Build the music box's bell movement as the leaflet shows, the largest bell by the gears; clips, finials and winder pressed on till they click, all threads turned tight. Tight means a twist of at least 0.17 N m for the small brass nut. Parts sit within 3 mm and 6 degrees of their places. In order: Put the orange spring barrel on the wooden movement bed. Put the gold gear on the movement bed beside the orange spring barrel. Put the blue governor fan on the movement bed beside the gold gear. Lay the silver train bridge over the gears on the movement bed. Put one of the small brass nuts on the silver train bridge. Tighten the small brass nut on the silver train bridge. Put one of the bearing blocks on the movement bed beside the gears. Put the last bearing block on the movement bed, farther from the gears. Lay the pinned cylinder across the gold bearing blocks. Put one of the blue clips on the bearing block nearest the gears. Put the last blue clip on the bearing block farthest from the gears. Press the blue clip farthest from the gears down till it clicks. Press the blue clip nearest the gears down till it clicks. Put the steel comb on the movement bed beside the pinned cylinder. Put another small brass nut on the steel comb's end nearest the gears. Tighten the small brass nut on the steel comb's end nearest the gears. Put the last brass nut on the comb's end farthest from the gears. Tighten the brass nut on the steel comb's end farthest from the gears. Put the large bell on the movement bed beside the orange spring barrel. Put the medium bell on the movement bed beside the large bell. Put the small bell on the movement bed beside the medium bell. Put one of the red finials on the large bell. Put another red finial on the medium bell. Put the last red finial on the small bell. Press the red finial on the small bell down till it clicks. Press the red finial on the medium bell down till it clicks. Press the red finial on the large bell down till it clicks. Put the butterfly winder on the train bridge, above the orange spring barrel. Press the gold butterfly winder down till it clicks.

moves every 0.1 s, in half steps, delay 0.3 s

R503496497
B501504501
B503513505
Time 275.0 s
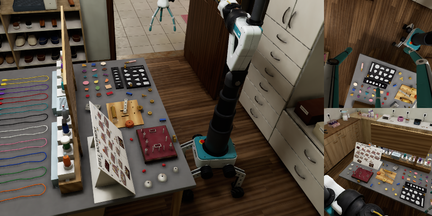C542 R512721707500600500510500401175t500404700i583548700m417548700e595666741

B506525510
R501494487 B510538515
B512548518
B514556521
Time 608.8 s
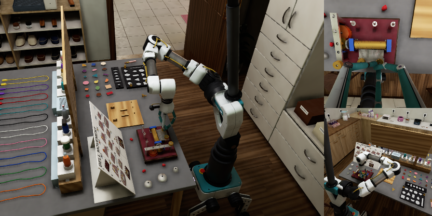C542 R520785525501600498523501597006t500491696i491496689m493506697e500705612

R496512500t500486504m488506503
R498510501500492500500t500494501i518509506m489506504
R500510500500470500500t500499500i521510507m496502501
R500508500500448500500i524512509m501500500
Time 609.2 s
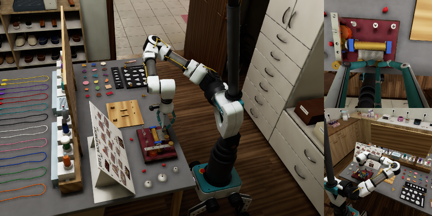C542 R519785525500600499519501598015t500480699i504504694m486508698e499705611

R500508500501452502500i526513509m502499499
Rt500501500i528514510
R498510501i530515510m501499500
R498512501502496499500i531515510
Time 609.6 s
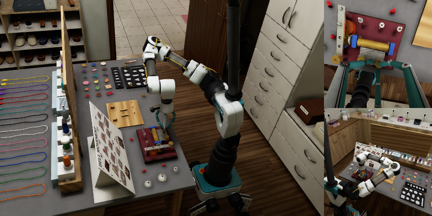C542 R519785525500600499501501600023t500477700i506505694m479512700e499707611

Ri532516509
Ri534517509
R496514500i534517509
Rt500505500i509504506m505497500
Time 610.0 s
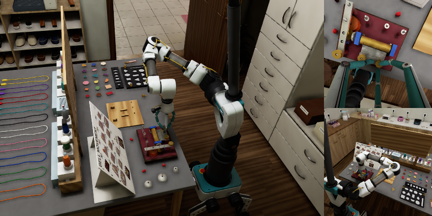C542 R519784525500600499493500600025t500478700i510506696m481511700e499707611

Ri503501504
Rt500505500i501500503m505497500
Rt500504500i502500503m501500500
Rt500501500i506503504
Rt500506498i498498501m511495496
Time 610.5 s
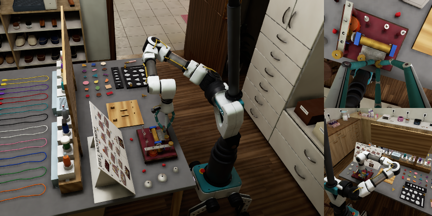C542 R519784525499600500493500600022t500481700i512507696m483510700e498707611

hold
Rt500506498i497498501
hold
hold
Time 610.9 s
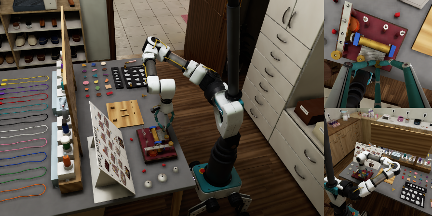C542 R518784525499600500493500600015t500487699i509506695m485507699e498707611

Rt500504499i497498501m510496498
Rt500504498i497498500m511495497
Rt500505498i496497500m512494497
Rt500505498i495497499m513493496
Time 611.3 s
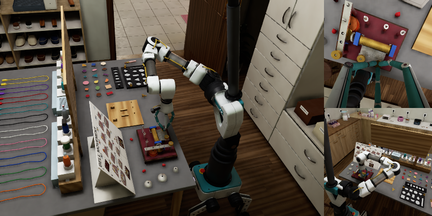C542 R519784525500600500493500600009t500489698i507504695m487507698e498707611

Ri494497499m514492496
Rt500507498i495497498m515491495
Rt500507498i495497498m516490495
Rt500509497i494496497m517490494
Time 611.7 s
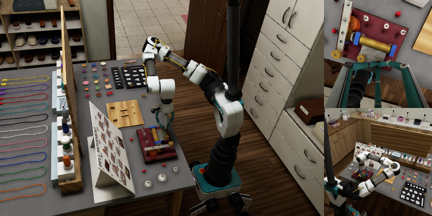C542 R519785525500600500493500600005t500491697i504502695m488506697e498707611

R502498499500500500500i493495497m519489493
Rt500511497i492495497m520488493
R499500498t500512496i492494496m520487492
Rt500513495i491494495m521487490
Rt500514494i491493494m522486489
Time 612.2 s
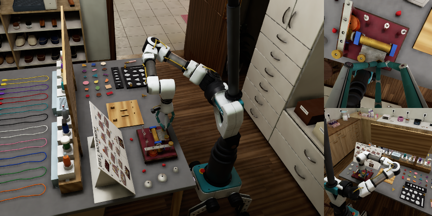C542 R519784525501600500493500600001t500491696i500501694m490507698e498707611

R502498499500500500500t500515494i490493494m523485488
hold
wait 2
R496506500501498502500i490493495
R493512499499496503500t500509496i496497498m516489492
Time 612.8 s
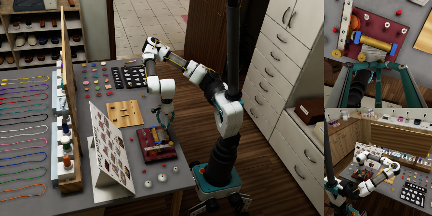C542 R520784525501600500493500600001t500492696i498500693m492507698e498707611

R491512499499492503500t500496500i509505503m502497498
R491512499499490503500t500487503i520511506m491503502
R493512499t500485504i520511506m489505503
R495512498501492502500t500484505i517509506m488507504
R497512499501470502500t500495501i520509507m489507504
